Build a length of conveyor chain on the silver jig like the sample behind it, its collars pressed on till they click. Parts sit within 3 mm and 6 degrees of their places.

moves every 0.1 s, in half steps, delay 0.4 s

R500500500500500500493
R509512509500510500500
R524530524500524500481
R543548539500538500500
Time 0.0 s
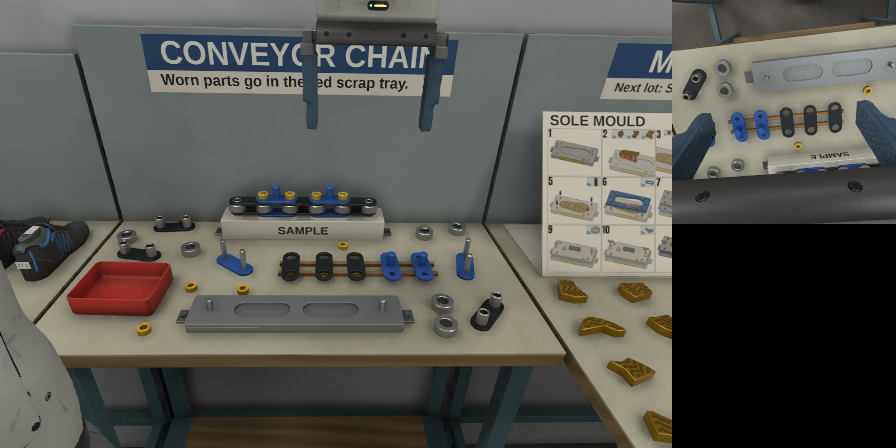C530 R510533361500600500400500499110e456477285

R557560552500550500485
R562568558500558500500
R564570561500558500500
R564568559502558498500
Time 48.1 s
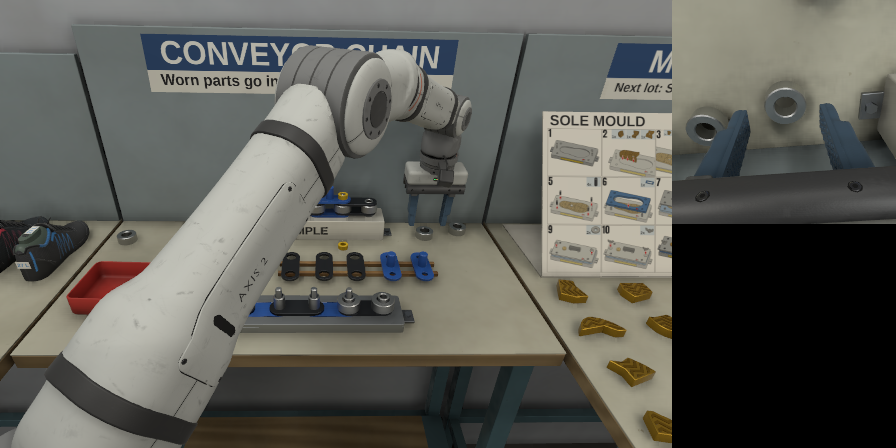C530 R548606438500599511400500497054e501524355

hold
hold
hold
hold
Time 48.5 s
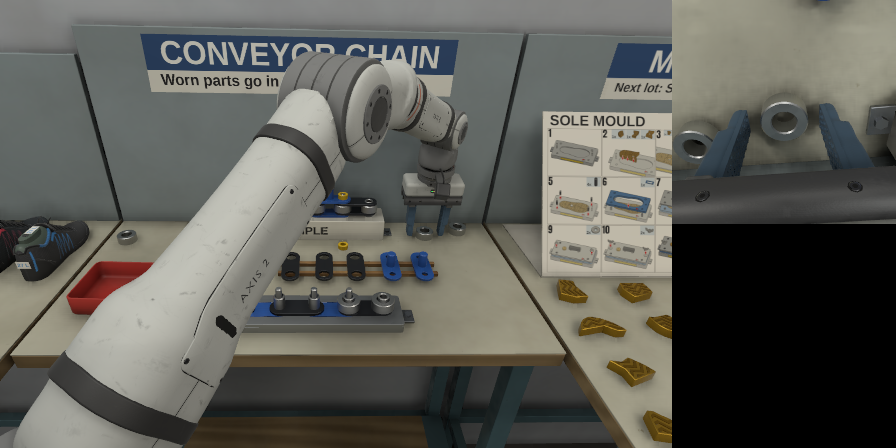C530 R548612438500599511400501497050e501526356

hold
R496476496
R489450489
R470436472
R451436457
R438446444
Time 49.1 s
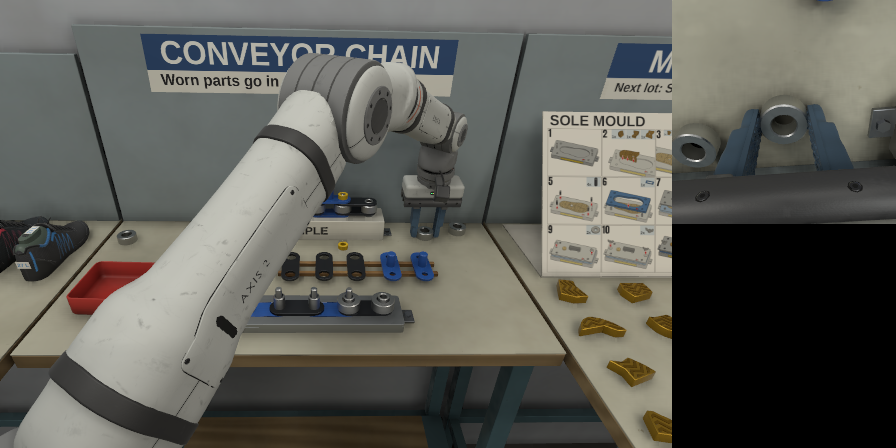C530 R548612438500599511400501497036e502526356

R430460435
R427474431
R425480431
R427486431
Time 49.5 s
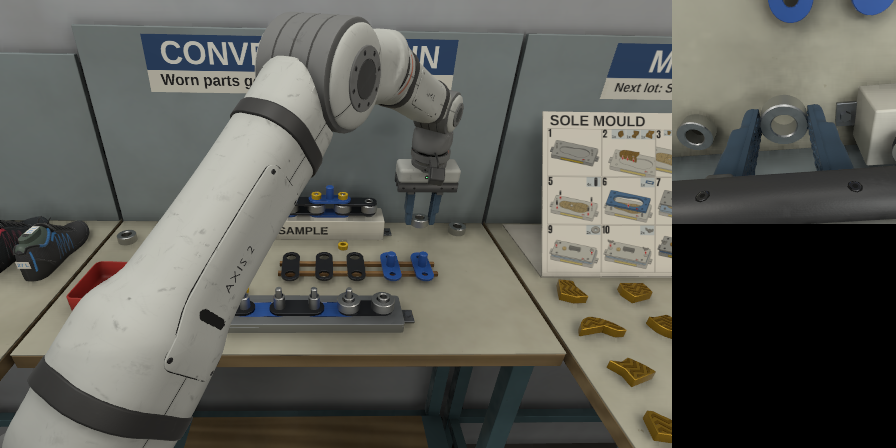C530 R542601433500599511400501497036e496514350

R427490431
R425492431
R425494431
R425498431498500502500
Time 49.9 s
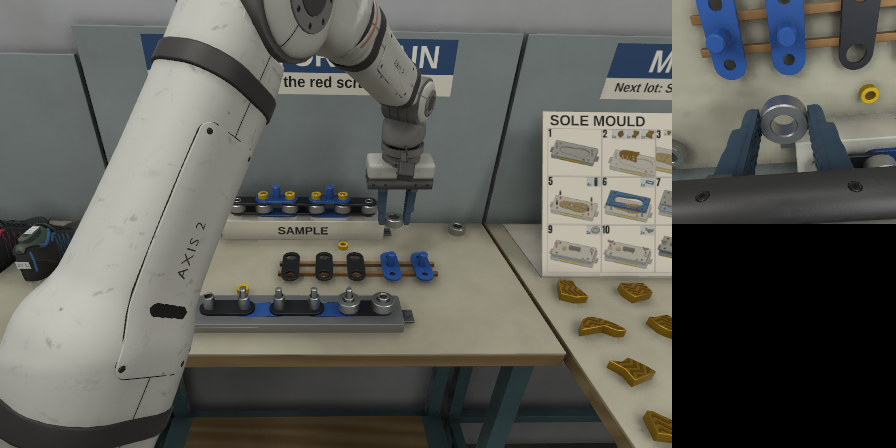C530 R526594418501599511400501497036e485498337

R425500429
R425500431
R425502431
R425504431
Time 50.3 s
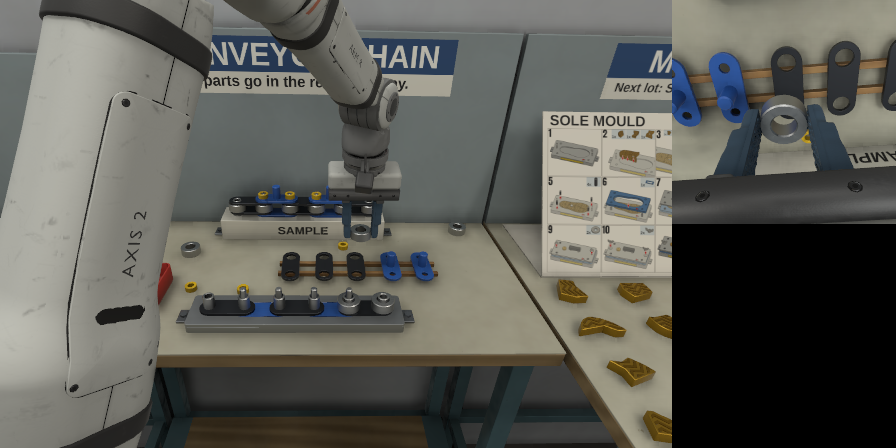C530 R512593404501599511400501497036e475488323

R428506433
R444506446
R460504463
R479502481
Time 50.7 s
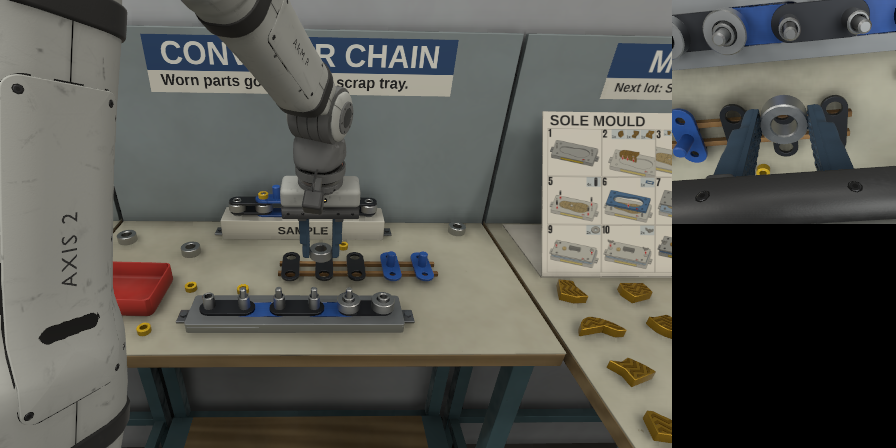C530 R494593387500599511400501497036e466481310

R492500493
hold
hold
hold
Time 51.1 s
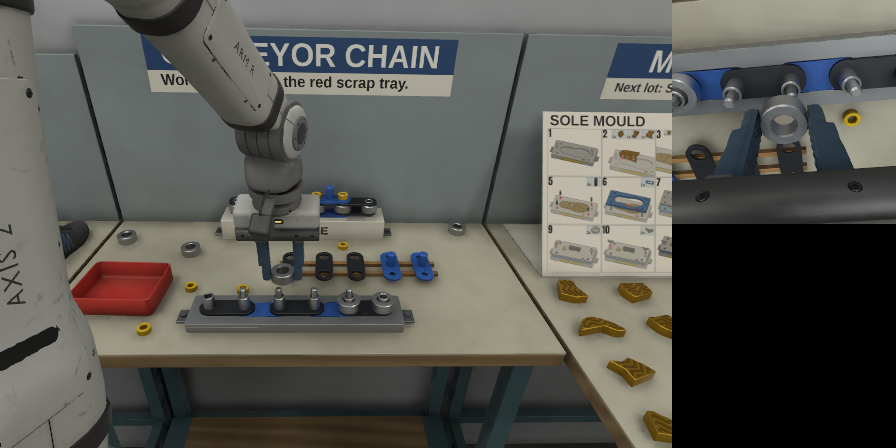C530 R481594375500599511400500497036e460479299

R502516500
R502532502
R500540502
R500540500
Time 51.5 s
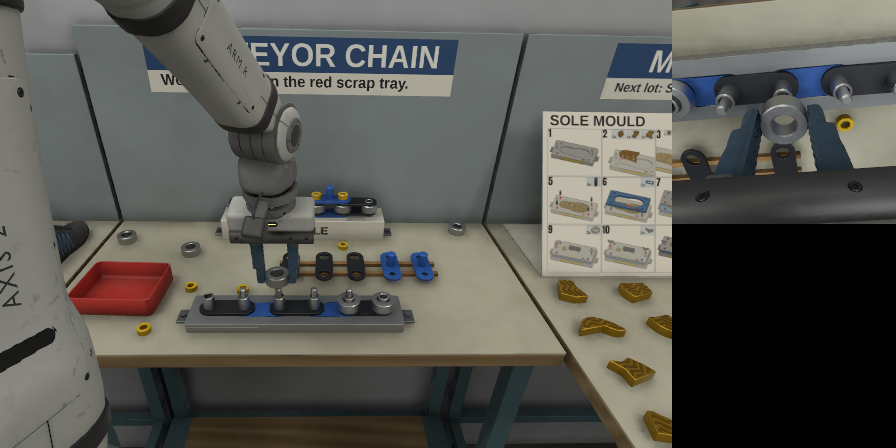C530 R480595374500599510400500497036e460478298

R500536498
R500532500
R500518500
hold
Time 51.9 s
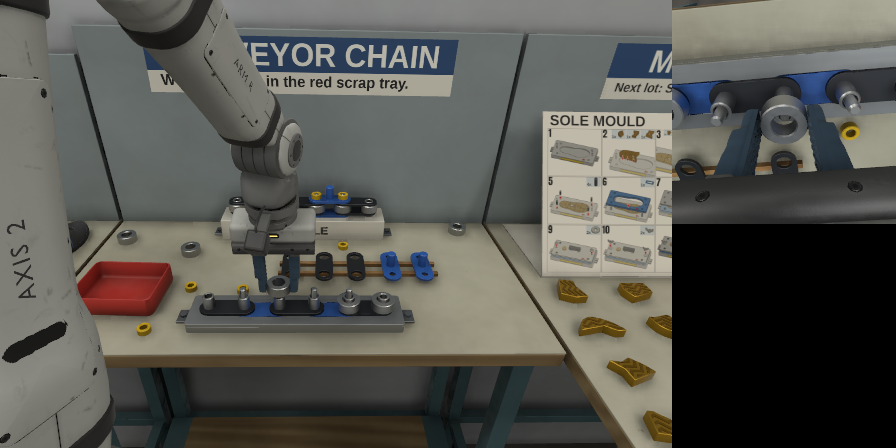C530 R480600375500599510400500497036e461479303

R500500498
hold
R500500500500500500511
hold
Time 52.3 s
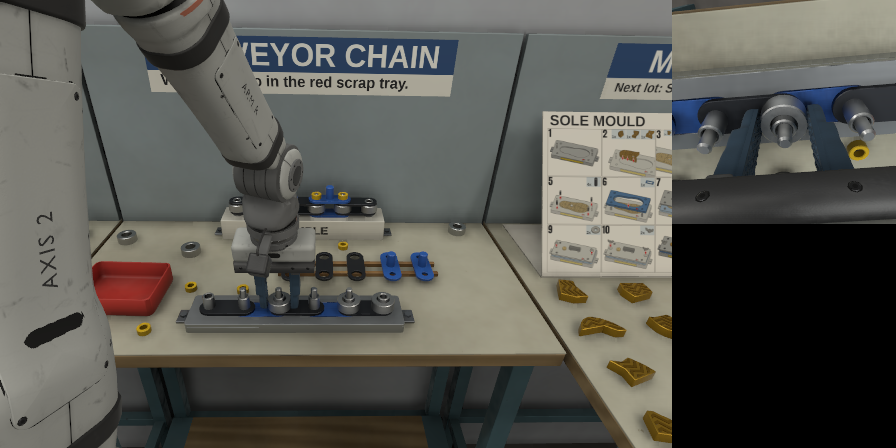C530 R480607375500599510400500497036e463480308

R500500500
hold
R500496500
R498476502
R494454506498500500500
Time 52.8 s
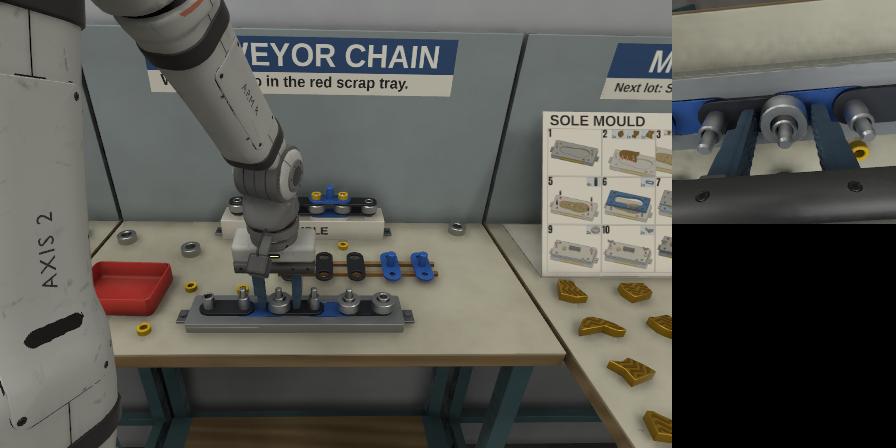C530 R480607374500599510400500497042e463480308

R477442520
R457442539496500500504
R440460554
R431482563496500500508
